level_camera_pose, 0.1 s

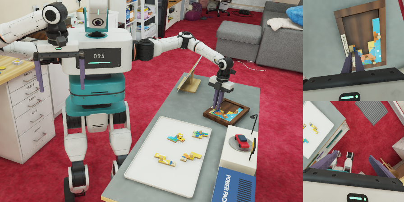R -286 478 898, 0 100 0, -96 0 -28, 128. L 421 782 1345, 0 100 -1, 73 -1 -68, 11. Base. Camera 825, 4 50 87, 100 -7 0
R428620474500600500404500472128 L605696586500600499573499432011 B500500500

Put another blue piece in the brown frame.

L605696586500600499573499432021
